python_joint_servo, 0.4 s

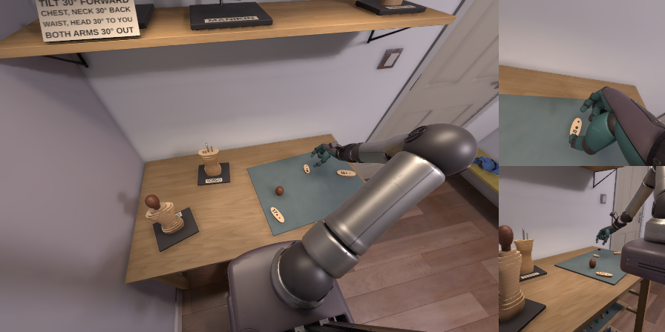R joints 66 53 24 90 46 33 -70, 516 -294 119, 10 46 -88, 98 -22 -1, 30, tips 15 16 124, 15 78 125, 6 43 74, -10 40 66, -21 39 60. Torso joints 686. Base. Camera 15 136 806, 61 -13 -79, -21 -98 0
arm.servo_j([1.153, 0.925, 0.415, 1.570, 0.810, 0.584, -1.214])
arm.gripper.move(0.030)
arm.move_thumb(0.015, 0.016, 0.124)
arm.move_index(0.015, 0.078, 0.125)
arm.move_middle(0.006, 0.043, 0.074)
arm.move_ring(-0.010, 0.040, 0.066)
arm.move_little(-0.021, 0.039, 0.060)
torso.move(0.686)
base.move(0.000, 0.000, 0.000)

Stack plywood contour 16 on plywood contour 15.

arm.servo_j([1.206, 1.069, 0.299, 1.257, 0.726, 0.801, -1.164])
arm.move_middle(0.007, 0.044, 0.074)
arm.move_little(-0.021, 0.039, 0.059)
